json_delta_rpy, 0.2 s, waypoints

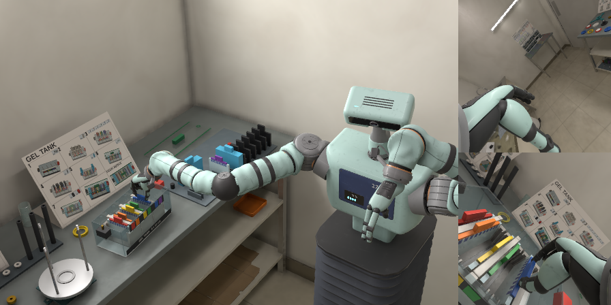R 368 -750 976, 1 -6 -100, 19 -98 6, 20, tips 13 16 105, 12 60 105, 6 38 52. L 454 187 1352, 0 0 -100, -100 0 0, 81, tips 13 10 103, 18 -89 104, 3 -90 105. Base. Camera 1420 576 2203, -64 -55 -54, -62 78 -4

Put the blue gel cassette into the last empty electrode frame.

{"right": {"position": {"x": 0.0, "y": 0.0, "z": -2.0}, "grip": 0.24, "thumb": {"thumb_x": 0.0, "thumb_y": -1.0, "thumb_z": 0.0}, "index": {"index_x": 0.0, "index_y": 1.0, "index_z": 0.0}, "middle": {"middle_x": 0.0, "middle_y": -0.5, "middle_z": 0.7}}, "left": {"position": {"x": -0.5, "y": 0.0, "z": 0.1}, "rotation": {"roll": -0.1, "pitch": 0.1, "yaw": 0.0}}, "base": {"forward": -0.3, "left": 0.8, "turn_left": 0.0}}
